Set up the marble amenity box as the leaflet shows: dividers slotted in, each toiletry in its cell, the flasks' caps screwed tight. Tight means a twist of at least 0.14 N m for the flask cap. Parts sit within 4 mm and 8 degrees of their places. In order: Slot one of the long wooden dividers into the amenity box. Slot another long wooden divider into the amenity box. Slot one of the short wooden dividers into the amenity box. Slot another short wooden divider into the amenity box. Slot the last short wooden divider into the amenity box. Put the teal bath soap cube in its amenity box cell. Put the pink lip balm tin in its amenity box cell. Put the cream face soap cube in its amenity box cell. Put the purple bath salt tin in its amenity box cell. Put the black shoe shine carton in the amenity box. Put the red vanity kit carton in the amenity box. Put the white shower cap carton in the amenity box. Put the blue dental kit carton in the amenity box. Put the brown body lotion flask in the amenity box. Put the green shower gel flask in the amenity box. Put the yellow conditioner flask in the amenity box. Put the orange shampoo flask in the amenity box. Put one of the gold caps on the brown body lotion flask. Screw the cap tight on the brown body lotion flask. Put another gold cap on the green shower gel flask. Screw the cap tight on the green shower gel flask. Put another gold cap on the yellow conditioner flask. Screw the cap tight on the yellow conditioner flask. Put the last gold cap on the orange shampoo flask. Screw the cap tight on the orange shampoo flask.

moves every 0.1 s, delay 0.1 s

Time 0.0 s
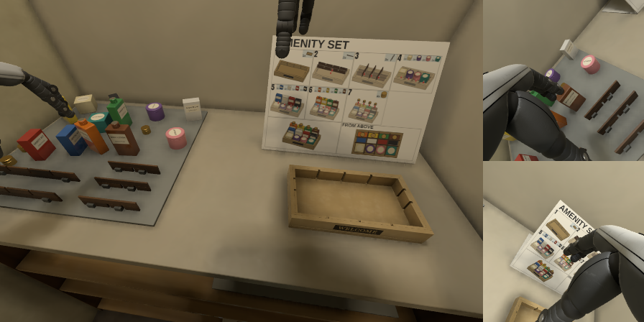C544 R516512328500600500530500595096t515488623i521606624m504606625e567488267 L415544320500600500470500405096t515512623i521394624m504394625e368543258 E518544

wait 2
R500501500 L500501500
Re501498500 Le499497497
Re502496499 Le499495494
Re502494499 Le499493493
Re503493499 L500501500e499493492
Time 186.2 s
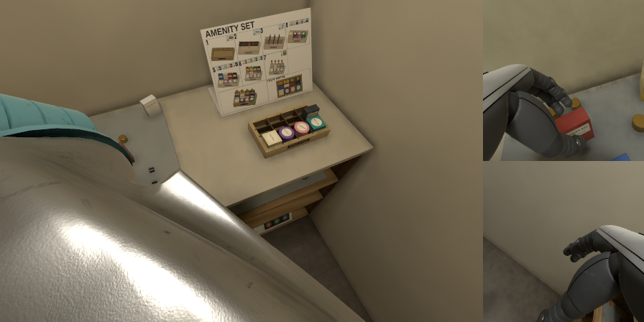C558 R579679204500600500593500537096t515488623i521606624m504606625e507586166 L355622313478591534583499556043t515482624i524424625m506424625e406576240 E540558

L493506495
L498502499
hold
hold
hold
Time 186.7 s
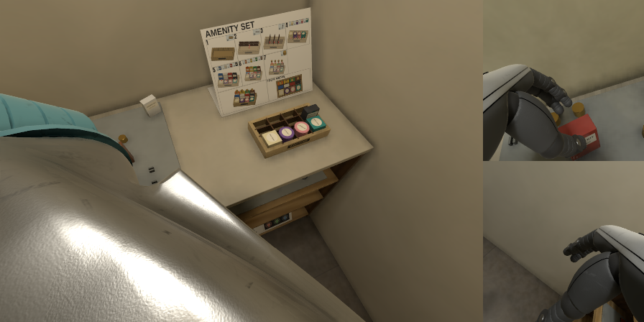C558 R579679204500600500593500537096t515488623i521606624m504606625e507586166 L352623312478591534583500556043t515482624i524424625m506424625e406576240 E540558

L500505501t500494500i500505500m500505500
L500509503
L500514503499500501500t500495500i500506500m500505500
L499515502t500495500i500506500m500505500
L500514501500500500500t500496500i500506500m500505500
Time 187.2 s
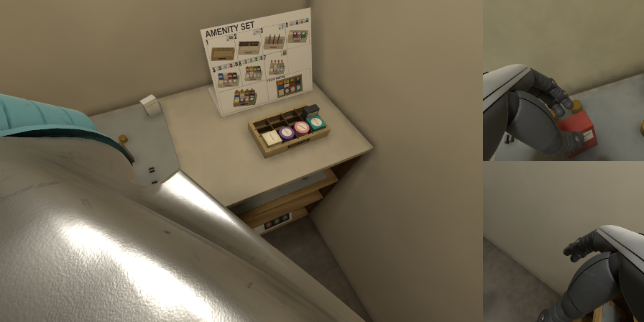C558 R579679204500600500593500537096t515488623i521606624m504606625e507586166 L352628313477591533583501556031t515476624i524430626m506430625e407579241 E540558

L500511500t500496500i500506500m500505500
L500506499t500495500i500503500m500505500
Lt500499500m500501500
Lt500492498i499504499m500503499
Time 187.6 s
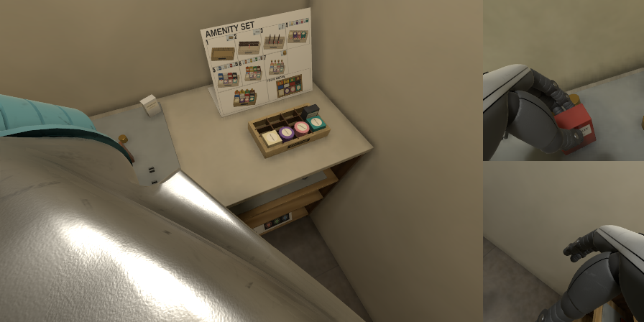C558 R579679204500600500593500537096t515488623i521606624m504606625e507586167 L352631313477591534583500556024t516474625i524435626m506434626e408580242 E540558

Lt501486496i498507498m500506497
Lt501482495i498509497m499508497
Lt501484495
Lt501483495i499511497m499509497
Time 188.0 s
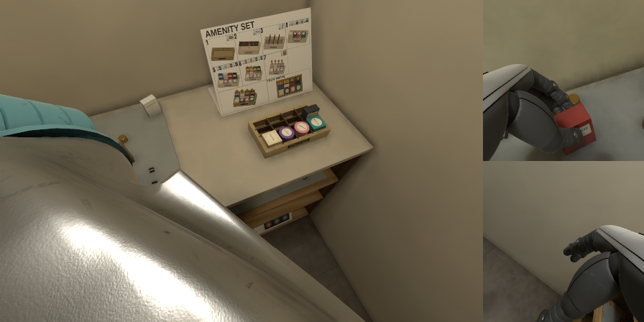C558 R579679204500600500593500537096t515488623i521606624m504606625e507586166 L352631313477591534583500556022t516472624i524435626m506435625e408580242 E540558

Lm500509497
hold
Lt502483495
Li498510497
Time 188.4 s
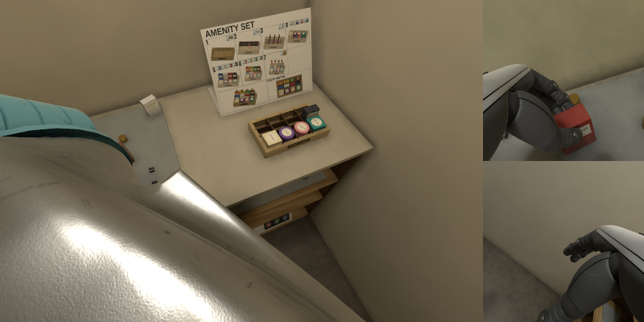C558 R579679204500600500593500537096t515488623i521606624m504606625e507586166 L352631313477591534583500556021t516472624i524436626m506435625e408580242 E540558

hold
hold
hold
hold
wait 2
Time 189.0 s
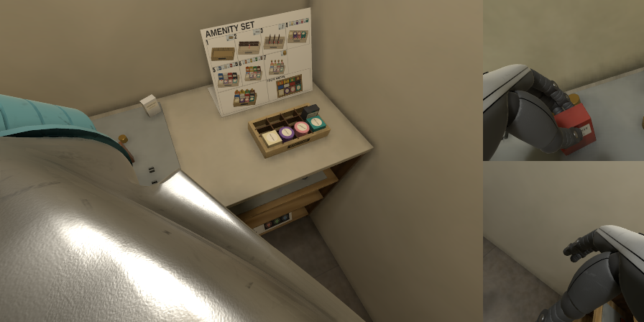C558 R579679204500600500593500537096t515488623i521606624m504606625e507586166 L352631313477591534583500556021t516472624i524436626m507435625e408580242 E540558

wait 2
Le505506501
Le518519505
Le530530510
Le535532514
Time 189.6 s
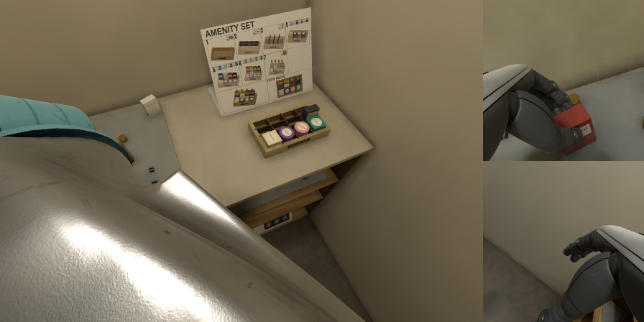C558 R579679204500600500593500537096t515488623i521606624m504606625e507586166 L352631313478591534583500556021t516472624i524436626m506435625e414586244 E540558

Le535530518
Le535527522
Le534525526
Le533522529
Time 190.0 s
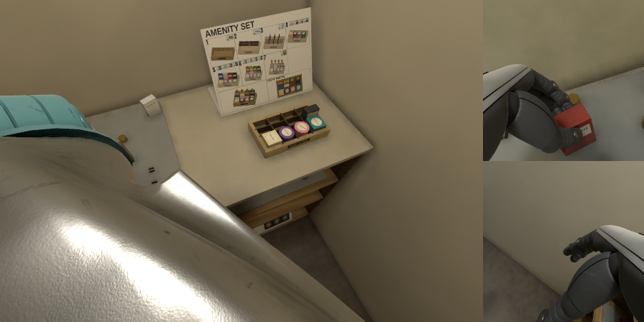C558 R579679204500600500593500537096t515488623i521606624m504606625e507586166 L352631313478591534583500555021t516472624i524436626m506435625e429598253 E540558

Le532518532
Le531515535
Le530512538
Le528508540
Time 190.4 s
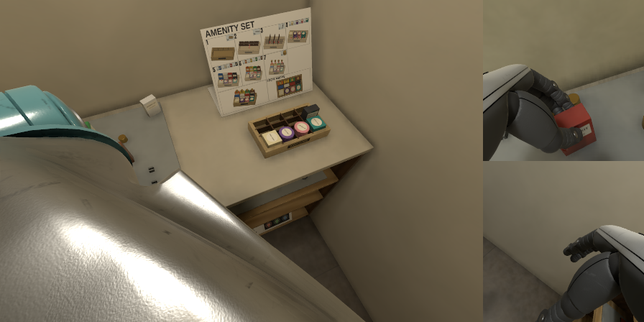C558 R579679204500600500593500537096t515488623i521606624m504606625e507586166 L352631313478591534583500555021t516472624i524436626m506435625e441604267 E540558

Le526504542
Le523501544
Le521498545
L500499500e517495543
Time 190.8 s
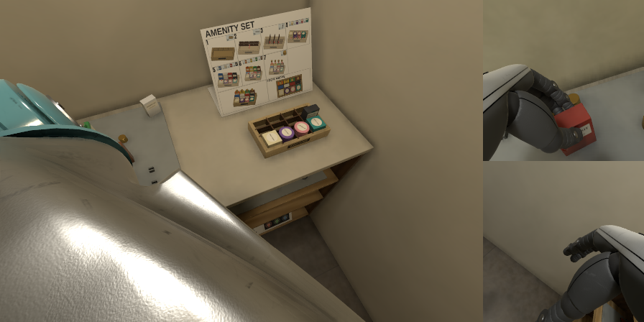C558 R579679204500600500593500537096t515488623i521606624m504606625e507586166 L352631313478591534583500555021t516472624i524436626m506435625e451605285 E540558

L500493500e509495529
L500485500e501496514
L501469500
L503456502
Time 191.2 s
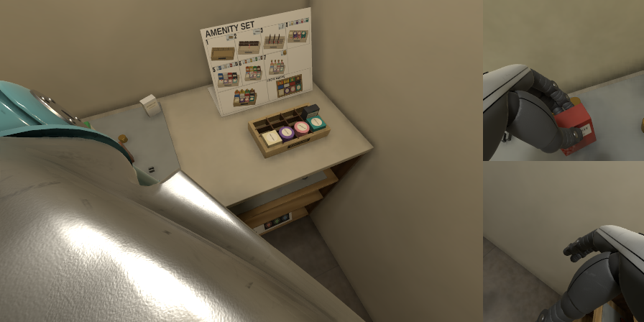C558 R579679204500600500593500537096t515488623i521606624m504606625e507586166 L353625313477591534583500556021t516472624i524436626m506435625e452603294 E540558

L507448505
L511446508
L518449513
L526454518500502500500e496493518
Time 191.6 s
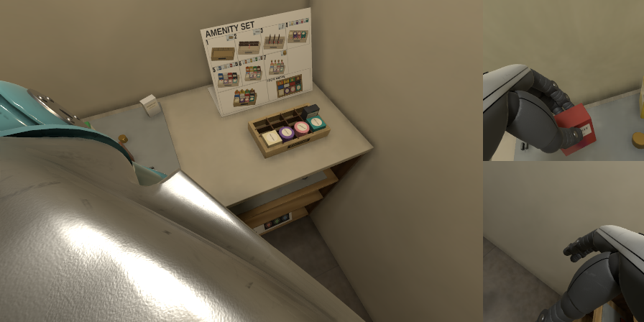C558 R579679204500600500593500537096t515488623i521606624m504606625e507586166 L357603316477591534583501556021t516472624i524436626m506435625e448600301 E540558

L535466524500504500500e508496512
L542479528500507500500e519498508
L546492531500510499500e529500502
L547499532500512499500e532501496
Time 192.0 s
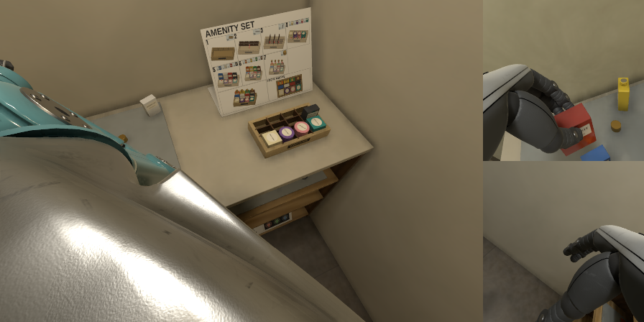C558 R579679204500600500593500537096t515488623i521606624m504606625e507586166 L373593327480591535588501548021t516472624i524436626m506435625e455599304 E540558

L548502533500514499500e533501492
L548502533500516499500
L547502533500517500500e528500489
L547501532501517500500e514505481
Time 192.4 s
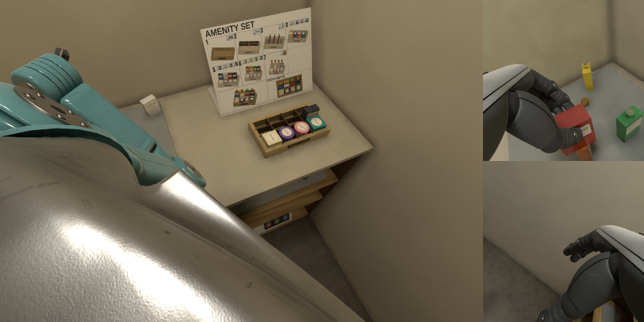C558 R579679204500600500593500537096t515488623i521606624m504606625e507586166 L393593341488591539596501528021t516472624i524436626m506435625e468600301 E540558

L547502532501517499500e497509476
L547502532500516499500e486509477
L547503531500516499500e483507482
L548503530500517499500e487505489
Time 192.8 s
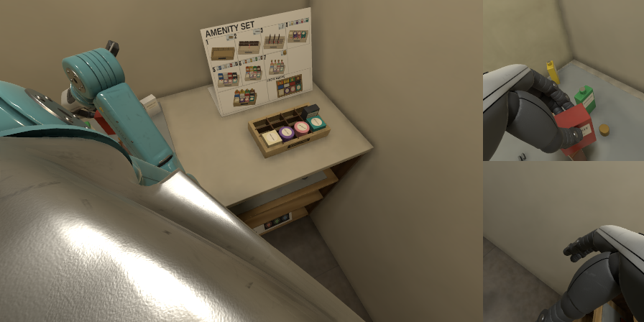C558 R579679204500600500593500537096t515488623i521606624m504606625e507586166 L414594354497591540600501505021t516472624i524436626m506435625e466603292 E540558

L549504529500517499500e491503494
L550505527500517499500e494501497
L550506525500517499500e500500498
L551506523500517499500e505500500
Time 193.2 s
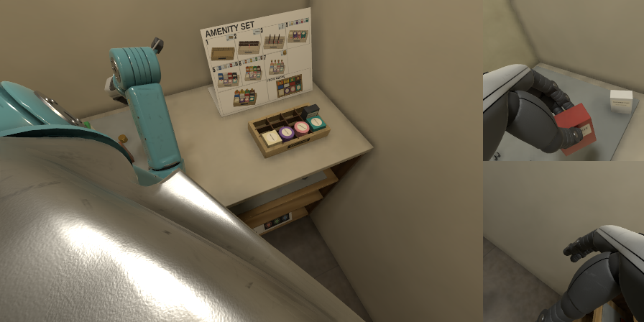C558 R579679204500600500593500537096t515488623i521606624m504606625e507586166 L435596365507592539598500481021t516472624i524436626m506435625e464604290 E540558

L553507522500516499500e499500501
L553508519501516499500e499500501
L553509516500517499500e505499500
L554510514500517499500
